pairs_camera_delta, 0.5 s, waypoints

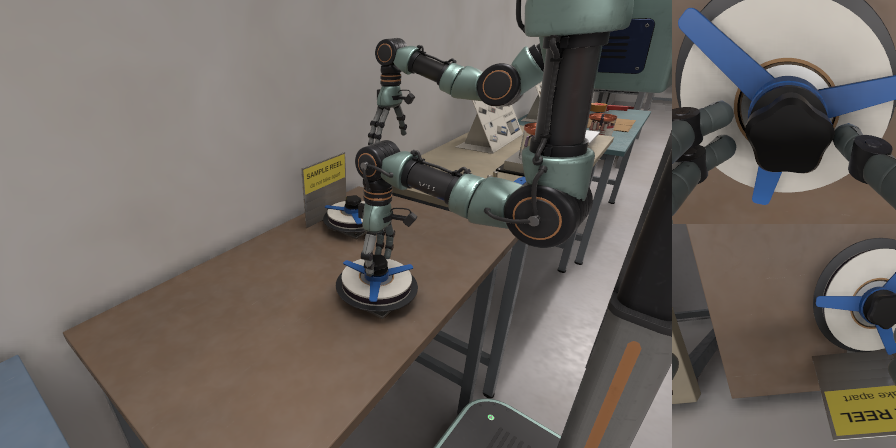R 163 -269 1177, 4 89 46, -70 35 -62, 126, tips 0 -75 146, 12 74 147, -12 74 147. L 92 82 871, 3 89 46, -45 42 -78, 60, tips 0 39 145, 12 -38 147, -12 -38 147. Base. Camera 1424, -3 -89 -46

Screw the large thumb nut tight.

R: position x=+0 y=+0 z=+0 | L: position x=+0 y=+0 z=+0 rotation rx=-2.1 ry=-57.8 rz=-30.4 grip=+1 thumb thumb_x=+0 thumb_y=+0 thumb_z=+0 index index_x=+0 index_y=+0 index_z=+0 middle middle_x=+0 middle_y=+0 middle_z=+0 | base forward=+0 left=+0 turn_left=+0.0
